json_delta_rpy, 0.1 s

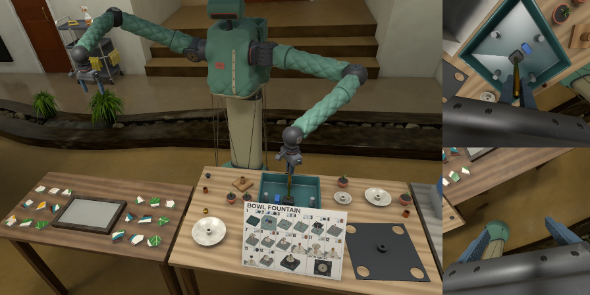R 700 -577 542, 0 0 -100, 0 -100 0, 110. L 725 528 249, 0 0 -100, -70 -72 0, 13. Base. Camera 1815 702 1263, -71 -34 -62, -37 92 -9

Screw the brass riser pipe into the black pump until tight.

{"left": {"rotation": {"roll": 0.0, "pitch": 0.0, "yaw": -11.7}, "grip": 0.07}}
